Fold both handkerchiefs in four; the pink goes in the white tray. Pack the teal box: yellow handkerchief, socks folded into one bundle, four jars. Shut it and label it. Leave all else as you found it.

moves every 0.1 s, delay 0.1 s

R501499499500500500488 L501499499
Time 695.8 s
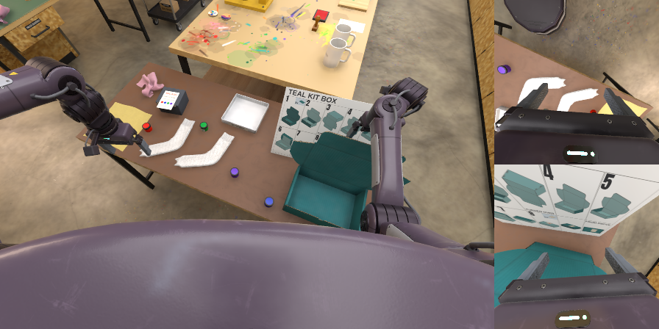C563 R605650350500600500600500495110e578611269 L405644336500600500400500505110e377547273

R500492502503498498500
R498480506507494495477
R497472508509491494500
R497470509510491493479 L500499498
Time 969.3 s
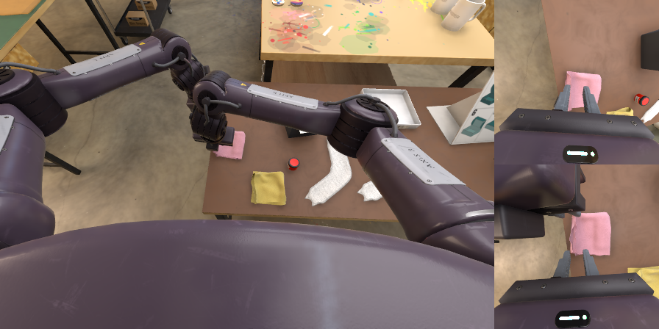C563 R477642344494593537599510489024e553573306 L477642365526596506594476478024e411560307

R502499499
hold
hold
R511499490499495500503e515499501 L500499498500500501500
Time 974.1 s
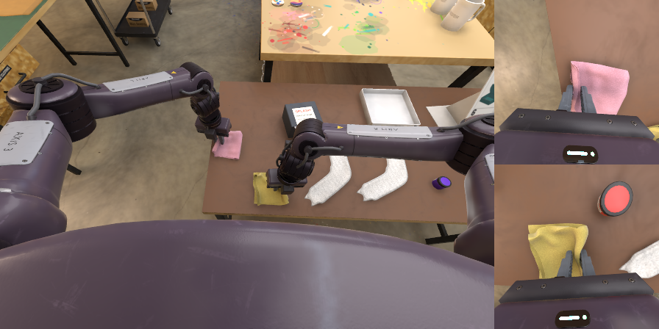C563 R528663310494600507600505504011e600569293 L475663358507600504597494477012e419566310

R501501499500501500497 L499501499500501501496
R501501499500501500500 L499501499500501500500
R500501499500501500495 L499501499500501500494
R500501499500501499500 L499501499500501500494
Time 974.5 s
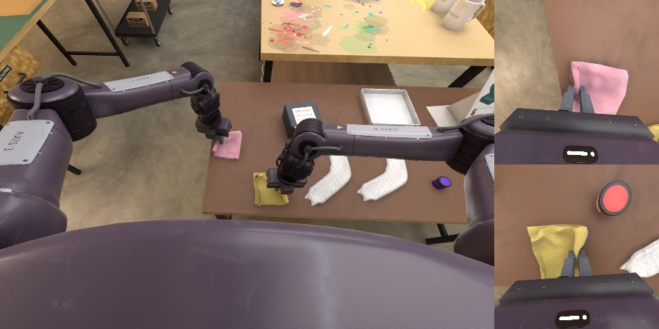C563 R528663310494600507600506502003e600569293 L475663358506600504597495475010e419566310

L499501499500501500495
R500501499501501500500
hold
hold
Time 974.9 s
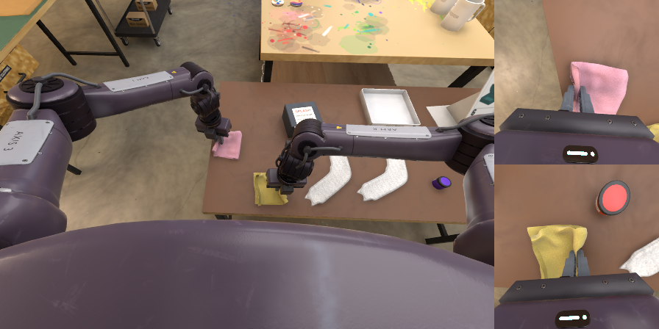C563 R528663310495600508600505501003e600569293 L475663358507600503597495475010e419566310

hold
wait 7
R500497499500500501500 L500496499501499499500
R499492499500499502500 L501491499502499498500
R498488499e503492501 L502488499502499497500
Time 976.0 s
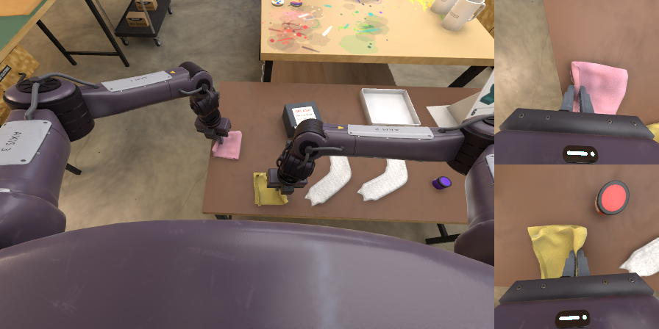C563 R528661310493599508600507502003e602569292 L475661358508600505597493475010e417565309

R497488499501499501500 L502488498501499497500
R496489499501499502500 L503488499501499498500
R497489499501500502500 L503488499501499498500
R497489500502500502500 L503488499501499497500
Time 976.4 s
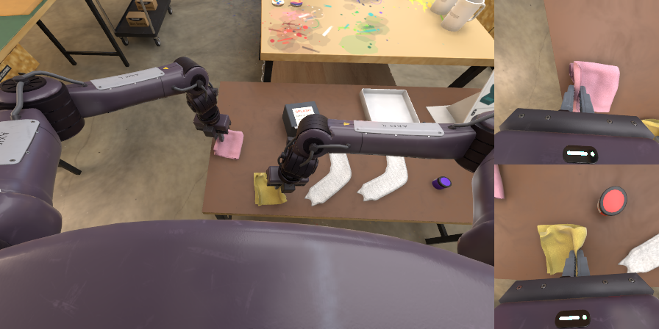C563 R527657310491599509600509503003e603566292 L476656358512599507597490477010e414563308

R497490500502499501500 L503490498
R498493499 L501494498500500499500
hold
hold
